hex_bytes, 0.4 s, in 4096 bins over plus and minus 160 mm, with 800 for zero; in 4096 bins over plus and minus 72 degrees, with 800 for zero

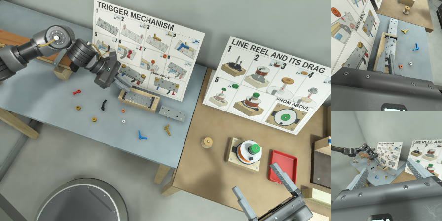R 275 537 64, -47 7 88, 88 -3 47, 110. L -80 761 435, 73 64 -24, -31 0 -95, 11. Base. Camera 843, 8 91 41, 100 -9 0

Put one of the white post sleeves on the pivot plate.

8008008008008008000007D7803818800800800FF1800800800
